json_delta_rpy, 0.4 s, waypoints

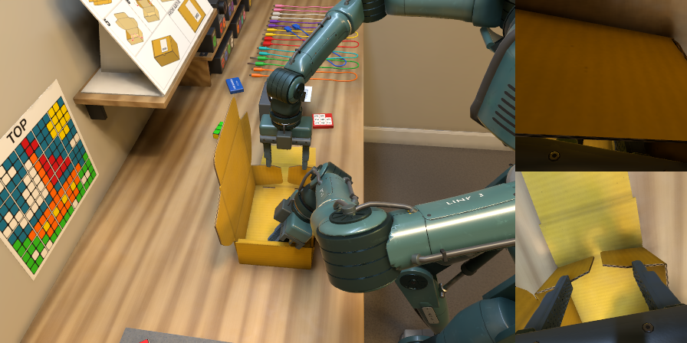R 487 -113 865, 1 0 -100, -100 -1 -1, 73. L 492 81 803, 53 13 -84, -4 99 13, 27. Base. Camera 379 624 1553, 17 -70 -69, -98 -18 -6

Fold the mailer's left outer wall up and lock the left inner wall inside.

{"right": {"position": {"x": -1.0, "y": -0.9, "z": -4.4}, "rotation": {"roll": 0.0, "pitch": 0.3, "yaw": -0.5}}, "left": {"position": {"x": 0.9, "y": -0.9, "z": -3.8}, "rotation": {"roll": -1.2, "pitch": -1.6, "yaw": 0.0}, "grip": 0.25}, "base": {"forward": -0.8, "left": -0.1, "turn_left": 0.0}}
